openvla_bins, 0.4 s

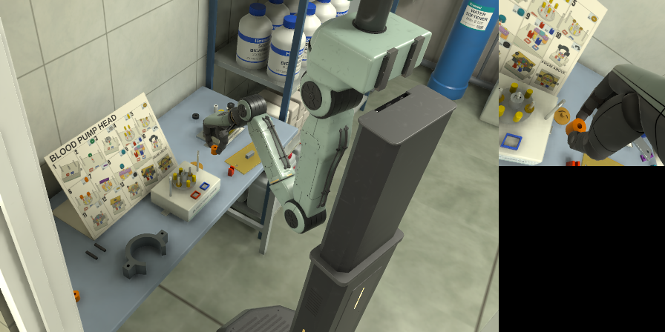R -116 -66 1636, -11 72 69, -70 -55 46, 9, tips 20 36 148, 21 74 150, 8 54 76, -13 51 68. Base. Camera 1257, 10 -73 -68

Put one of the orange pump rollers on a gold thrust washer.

78 161 89 132 102 105 0 128 128 128 128 128 128 128 128 128 128 128 128 128 128 128
